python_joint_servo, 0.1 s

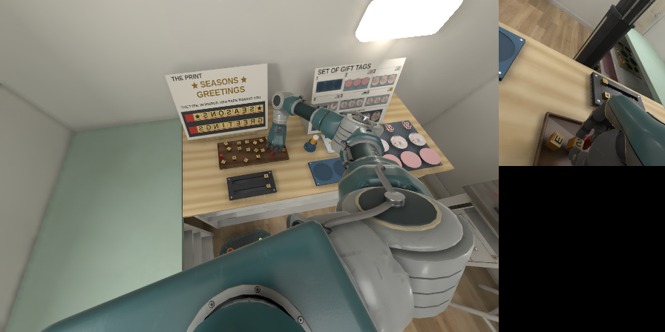R joints 48 42 -65 58 90 -99 -139, 460 -297 838, -1 -1 -100, -87 50 0, 5, tips 15 32 124, 16 61 125, 6 44 74, -10 41 66, -22 39 59. Torso joints 820. Base. Head -20 64. Camera 112 -26 1520, 41 -15 -90, -34 -94 0
arm.servo_j([0.837, 0.739, -1.128, 1.017, 1.578, -1.720, -2.427])
arm.gripper.move(0.005)
arm.move_thumb(0.015, 0.032, 0.124)
arm.move_index(0.016, 0.061, 0.125)
arm.move_middle(0.006, 0.044, 0.074)
arm.move_ring(-0.010, 0.041, 0.066)
arm.move_little(-0.022, 0.039, 0.059)
torso.move(0.820)
base.move(0.000, 0.000, 0.000)
head.move(-0.350, 1.118)

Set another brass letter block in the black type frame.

arm.servo_j([0.825, 0.791, -1.094, 1.111, 1.611, -1.717, -2.327])
arm.gripper.move(0.000)
arm.move_thumb(0.016, 0.042, 0.121)
arm.move_index(0.018, 0.048, 0.122)
arm.move_middle(0.006, 0.044, 0.072)
arm.move_ring(-0.010, 0.041, 0.063)
arm.move_little(-0.021, 0.039, 0.056)
